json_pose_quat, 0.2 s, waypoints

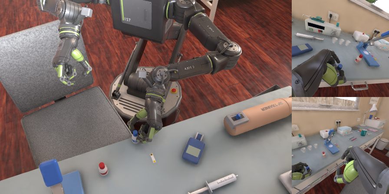R 636 70 184, 19 55 -81, 98 -17 11, 21, tips 17 22 106, 16 73 108, 6 44 74, -10 41 66, -22 40 59. L 673 264 40, 68 -45 -58, -57 -82 -2, 14, tips 18 -26 107, 17 -68 107, 6 -43 75, -10 -40 66, -21 -39 60. Camera 1031 474 720, -59 -27 -76, -41 91 -1
{"right": {"position": [0.636, 0.070, 0.184], "rotation": [0.153, -0.718, -0.624, -0.267], "gripper": 0.021, "thumb": [0.017, 0.022, 0.106], "index": [0.016, 0.073, 0.108], "middle": [0.006, 0.044, 0.074], "ring": [-0.010, 0.041, 0.066], "little": [-0.022, 0.040, 0.059]}, "left": {"position": [0.673, 0.264, 0.040], "rotation": [0.125, 0.847, -0.269, 0.441], "gripper": 0.014, "thumb": [0.018, -0.026, 0.107], "index": [0.017, -0.068, 0.107], "middle": [0.006, -0.043, 0.075], "ring": [-0.010, -0.040, 0.066], "little": [-0.021, -0.039, 0.060]}}

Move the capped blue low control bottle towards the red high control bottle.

{"right": {"position": [0.635, 0.070, 0.184], "thumb": [0.016, 0.021, 0.106], "little": [-0.021, 0.040, 0.058]}, "left": {"position": [0.672, 0.263, 0.040], "gripper": 0.013, "thumb": [0.018, -0.028, 0.106], "index": [0.017, -0.066, 0.107], "middle": [0.006, -0.043, 0.073], "ring": [-0.010, -0.040, 0.065], "little": [-0.021, -0.039, 0.059]}}
